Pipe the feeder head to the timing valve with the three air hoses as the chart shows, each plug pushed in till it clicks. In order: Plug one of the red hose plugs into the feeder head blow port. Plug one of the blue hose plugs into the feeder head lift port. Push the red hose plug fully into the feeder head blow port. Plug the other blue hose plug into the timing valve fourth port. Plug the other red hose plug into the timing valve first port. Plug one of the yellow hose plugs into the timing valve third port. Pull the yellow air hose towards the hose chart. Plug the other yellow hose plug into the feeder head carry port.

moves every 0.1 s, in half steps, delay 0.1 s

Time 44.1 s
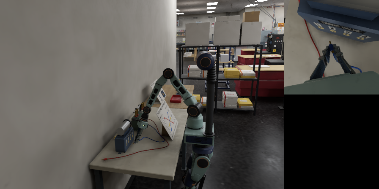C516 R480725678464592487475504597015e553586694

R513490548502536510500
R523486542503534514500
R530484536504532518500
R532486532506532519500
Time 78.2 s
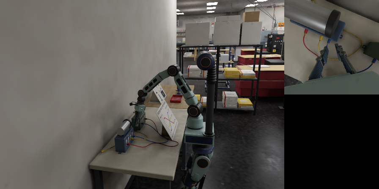C516 R479699708476596489458500591030e562579690

R473500535501462496500
R470504533502464498500
R468506533502462498500
R466510532502462498500
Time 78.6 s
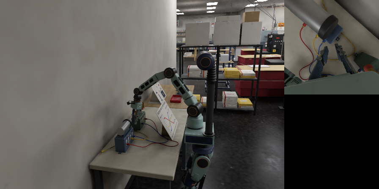C516 R473698716483597483434501575030e556585698

R463516528502462498500
R464520524502464500500
R464524522502464500500
R463526518502464500500
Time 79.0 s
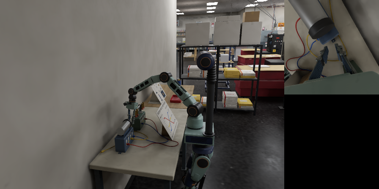C516 R466701722490598480415502552030e547596705

R462532512502464502500
R463540510503464503500
R464552506501462504500
R464566504501464504500
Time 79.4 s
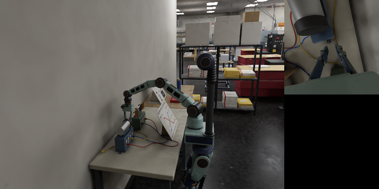C516 R458708726496598480404501527030e538610710

R474578502500474502500
R484576499500486502500
R494546499501494504500
R498514500
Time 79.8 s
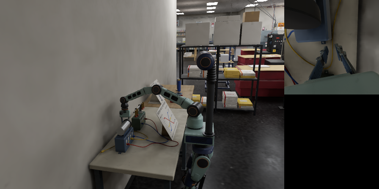C516 R452724726499598479400501507030e530625712

hold
R500500500500500500500
hold
R500500500
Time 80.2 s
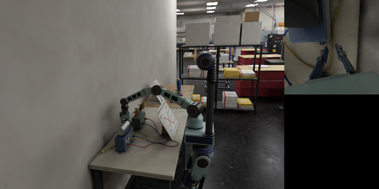C516 R452726726498598479400499506030e530625712

R500502500
R500520500
R500538500
R500544500
